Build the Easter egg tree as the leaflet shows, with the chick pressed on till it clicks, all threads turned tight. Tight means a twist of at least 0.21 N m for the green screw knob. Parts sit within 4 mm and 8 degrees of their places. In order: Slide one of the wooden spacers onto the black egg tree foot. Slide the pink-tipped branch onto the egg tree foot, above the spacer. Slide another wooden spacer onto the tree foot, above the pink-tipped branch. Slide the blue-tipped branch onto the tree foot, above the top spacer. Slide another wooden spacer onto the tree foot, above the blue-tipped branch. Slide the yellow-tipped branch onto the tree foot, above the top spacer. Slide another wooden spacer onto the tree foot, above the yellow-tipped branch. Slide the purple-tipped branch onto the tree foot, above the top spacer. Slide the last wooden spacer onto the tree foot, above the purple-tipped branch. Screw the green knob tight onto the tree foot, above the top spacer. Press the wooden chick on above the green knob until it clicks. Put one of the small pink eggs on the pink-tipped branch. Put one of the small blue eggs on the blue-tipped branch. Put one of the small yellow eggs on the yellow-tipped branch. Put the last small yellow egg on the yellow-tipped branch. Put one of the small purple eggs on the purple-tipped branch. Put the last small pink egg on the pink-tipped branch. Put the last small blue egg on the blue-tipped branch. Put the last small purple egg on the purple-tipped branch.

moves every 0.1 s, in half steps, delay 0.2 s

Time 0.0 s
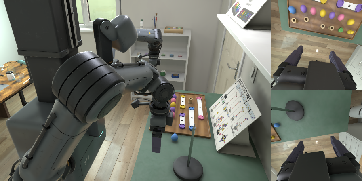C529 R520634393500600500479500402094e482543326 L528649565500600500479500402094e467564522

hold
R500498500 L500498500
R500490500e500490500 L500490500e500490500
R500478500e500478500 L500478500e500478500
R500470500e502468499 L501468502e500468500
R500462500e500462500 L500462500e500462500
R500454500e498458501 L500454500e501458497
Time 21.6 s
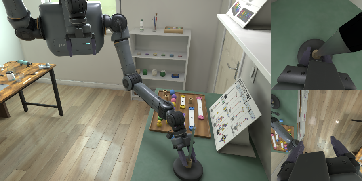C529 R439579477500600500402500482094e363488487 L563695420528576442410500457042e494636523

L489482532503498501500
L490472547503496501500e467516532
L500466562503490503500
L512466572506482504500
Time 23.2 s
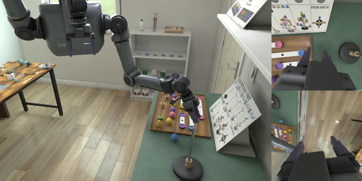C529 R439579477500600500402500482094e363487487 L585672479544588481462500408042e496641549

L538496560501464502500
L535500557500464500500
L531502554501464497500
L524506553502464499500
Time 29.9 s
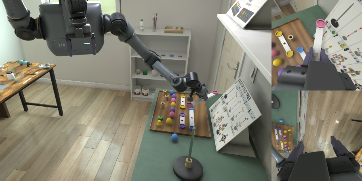C529 R439579477500600500402500482094e363487487 L606668527553577536555500417028e526624574

L478454438500536500500
L474452433500536500500
L471450430500536500500
L470446428500536500500
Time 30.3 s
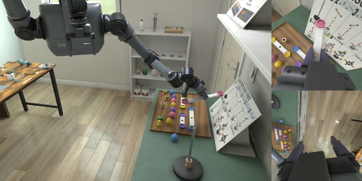C529 R439579477500600500402500482094e363487487 L601657512562577518527500404028e525624575

L470448428500536500500
L473450429500536500500
L474454431498536501500
L475460435498534501500
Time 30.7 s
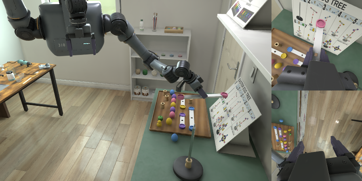C529 R439579477500600500402500482094e363487487 L594646496564577500500501400028e524626570

L477466438500534500500
L482470442499536498500
L483476444499536498500
L485480448500536500500
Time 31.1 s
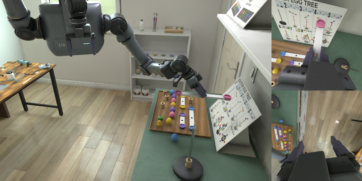C529 R439579477500600500402500482094e363487487 L589637482562577483473500404028e515633559

L488482451500536500500
L488484451500534500500
L486486452500534500500
L489484453500534500500
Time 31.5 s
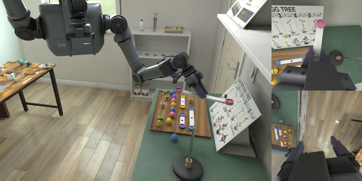C529 R439579477500600500402500482094e363487487 L586633470554577466447500415028e503638541

L486484452500534500500
L486484452499536498500
L485486454500536500500
L485488454500534500500
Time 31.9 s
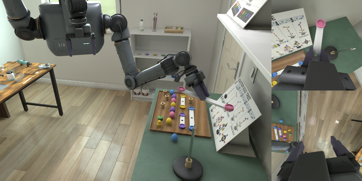C529 R439579477500600500402500482094e363487487 L583630460543577453426500433028e493636522

L486490456500534500500
L481492456500536500500
L479494457500536500500
L479498461500534500500
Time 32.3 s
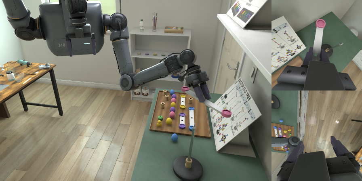C529 R439579477500600500402500482094e363487487 L580627451531577444412500452028e490631510

L477500462500534500500
L477500462500536500500
L477502462500536500500
L476502464500536500500
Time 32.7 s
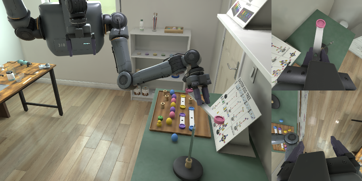C529 R439579477500600500402500482094e363487487 L575627441514577437402500478028e488623499

L476504464500536500500
L478502464500534500500
L476502464500534500500
L476504466500536500500
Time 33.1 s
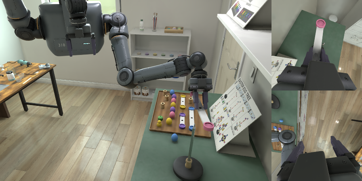C529 R439579477500600500402500482094e363487487 L569628432494577436400500510028e491615491

L476504466500536500500
L479506467500532500500
L480508471500528500500
L483512479500524500500
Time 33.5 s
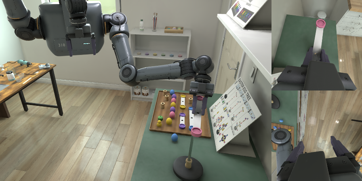C529 R439579477500600500402500482094e363487487 L563629424477577440407500537028e495609487

L488512485500518500500
L495510491500510500500
L499506496
L499504498
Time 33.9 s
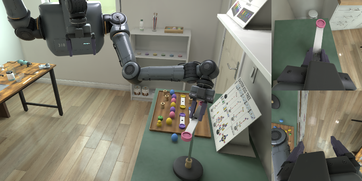C529 R439579477500600500402500482094e363487487 L560631420467577445414500551028e497607486

hold
hold
hold
L500502500500502500500
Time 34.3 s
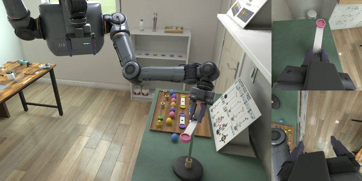C529 R439579477500600500402500482094e363487487 L560632419467577445414500552028e497607486

L501506502
L503514503
L501524504
L501528502
L498528501
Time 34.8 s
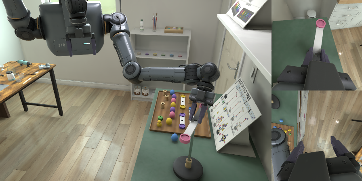C529 R439579477500600500402500482094e363487487 L560634420466577445415500553028e498607487

L500522500
L500516500
L500512500
L501510502
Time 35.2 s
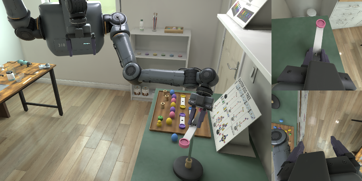C529 R439579477500600500402500482094e363487487 L560640420466576445415500553028e497609488

hold
hold
hold
hold
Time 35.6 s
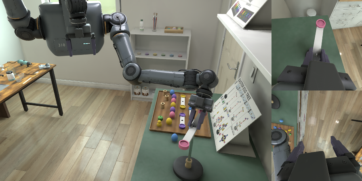C529 R439579477500600500402500482094e363487487 L560641420466576445415500553028e497609488

L503516501
L503534501
L501562502
L501586502
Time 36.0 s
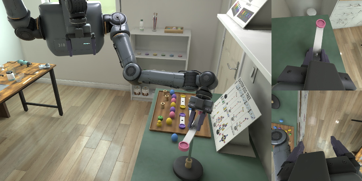C529 R439579477500600500402500482094e363487487 L560645420466576445415500553028e498610489

L503598501
L503602501
L503604501
L503600501
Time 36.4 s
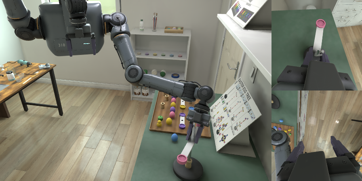C529 R439579477500600500402500482094e363487487 L560666420466576445415500553028e501614494

L503584501
L503568501
L503544501
L503522501
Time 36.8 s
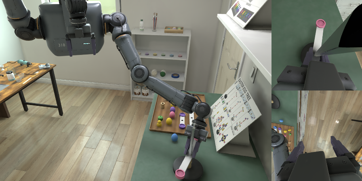C529 R439579477500600500402500482094e363487487 L560685420466576445415500553028e509615499

L503508501
hold
hold
L503500501500496500507
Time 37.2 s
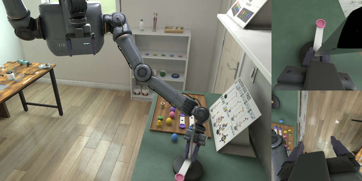C529 R439579477500600500402500482094e363487487 L560688420466576445415500553028e511615500

L503500501500492500500
L503500501500486500500
L504500500502478499500
L504500500502476499500
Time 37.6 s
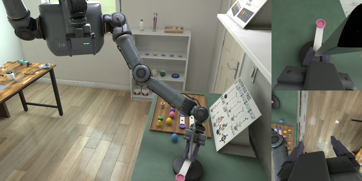C529 R439579477500600500402500482094e363487487 L560688419468576444413500549028e509616500

L504500500500476500500
L504500500500480500507
L504500499500486500507
L502500499500492500507
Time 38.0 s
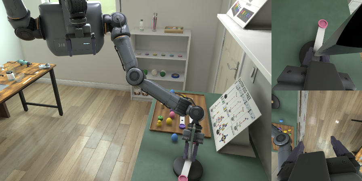C529 R439579477500600500402500482094e363487487 L560688420479577439405500533029e499620499

L502500499500496500507
hold
hold
L502500499499502498500
L502500499499506498500
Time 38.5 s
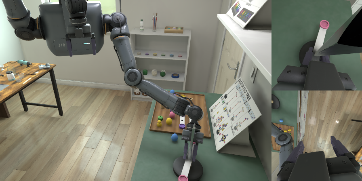C529 R439579477500600500402500482094e363487487 L560688419480576439405499530030e498620499

L502500499500514500500
L500500500500520500500
L500498500499522498500
L500498500499522498500
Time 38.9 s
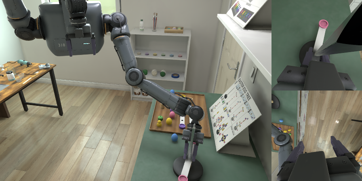C529 R439579477500600500402500482094e363487487 L560688420475576440407499537029e503619499

L500498500500518500507
L500498500500512500500
hold
hold
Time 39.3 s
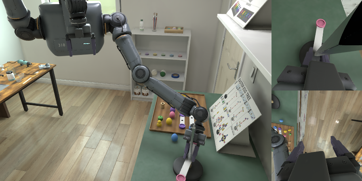C529 R439579477500600500402500482094e363487487 L560688420467576444413499550028e510615500

hold
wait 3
L501498497
hold
hold
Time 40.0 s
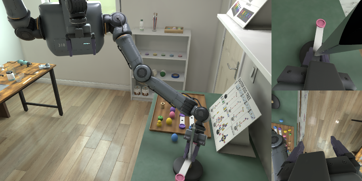C529 R439579477500600500402500482094e363487487 L560688420467576445414500551028e510615500

hold
L501500497500502500500
hold
L501500497499500498513
hold
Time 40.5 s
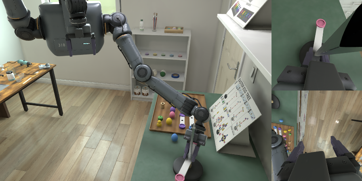C529 R439579477500600500402500482094e363487487 L560688420466577445415499552028e511614500

hold
hold
hold
hold
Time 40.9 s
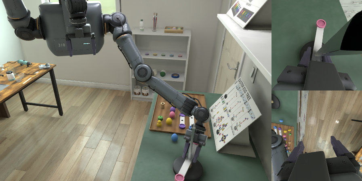C529 R439579477500600500402500482094e363487487 L560688419467577445415500552041e511615500

L500500500
hold
L501500502
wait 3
L503496507
L508490516
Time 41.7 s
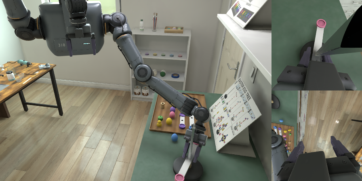C529 R439579477500600500402500482094e363487487 L560688420467577445415500552041e511615500

L516484530
L525478542501496502500
L527476554502488499500
L528476562504482499500
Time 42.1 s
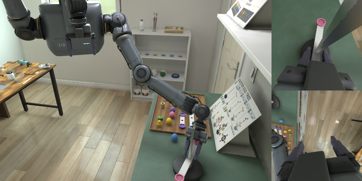C529 R439579477500600500402500482094e363487487 L562686423467577445415500552041e509616501

L525482572504476499500
L527486577504470499500
L527488582506466500500
L529490583506466500500
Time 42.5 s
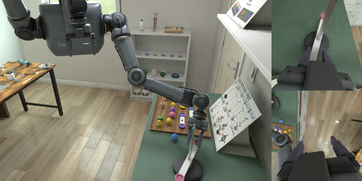C529 R439579477500600500402500482094e363487487 L570680439477578442407500537041e498623502

L529492583504466500500
L529498583504464500500
L532502584506464500500
L535506587506466500500
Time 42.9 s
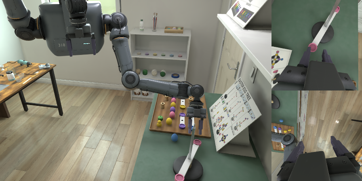C529 R439579477500600500402500482094e363487487 L576678458493581441401499511041e490627504

L537508586504466500500
L536512589504466500500
L534512590504466499500
L534512590502464499500
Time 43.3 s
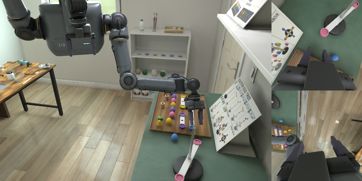C529 R439579477500600500402500482094e363487487 L583679475507583444401499487041e489629507

L531510587500464500500
L527506588500466500500
L524504587500466500500
L523502588497464499500e504496494
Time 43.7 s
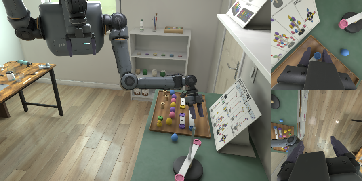C529 R439579477500600500402500482094e363487487 L591682497523583450409500458041e489631511

L518500587497464497500
L516498586497466497500
L514498589497466497500
L513498589498466494500
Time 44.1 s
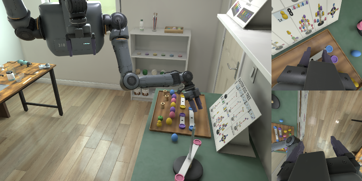C529 R439579477500600500402500482094e363487487 L595682514535582455422499438041e490631509

L510500593498464494500
L507504596497464497500
L503504599499466496500
L501504598499466496500
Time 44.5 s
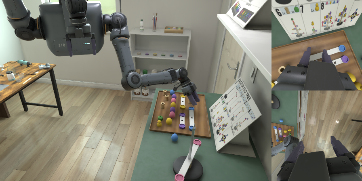C529 R439579477500600500402500482094e363487487 L598682537550579466444500417041e495628508

L497506593499468498500
L496506585501472497500e526494507
L497504570501476497500
L498502552499482498500
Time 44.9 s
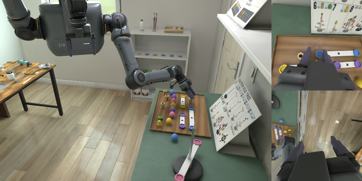C529 R439579477500600500402500482094e363487487 L598683559559578478466500406041e502626509

L497504537500488500500
L498502522500492500500
L499502509
L501500502
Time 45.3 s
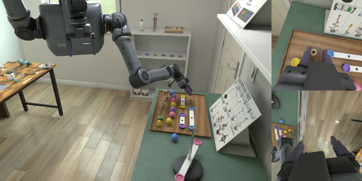C529 R439579477500600500402500482094e363487487 L597684570562577486478500402041e505626510

hold
hold
L502510499
L506522498
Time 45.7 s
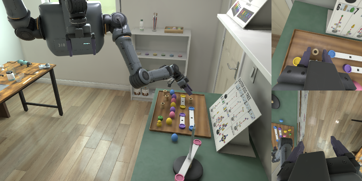C529 R439579477500600500402500482094e363487487 L597684570563577486479500402041e505626510

L508538499
L510548498
L510548498
L508544499
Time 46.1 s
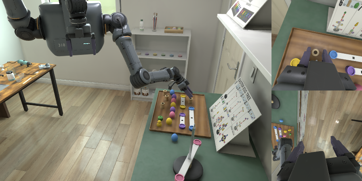C529 R439579477500600500402500482094e363487487 L599692570563577486479500402041e506627512

L504530499e509500507
L502516499
L502508499
hold
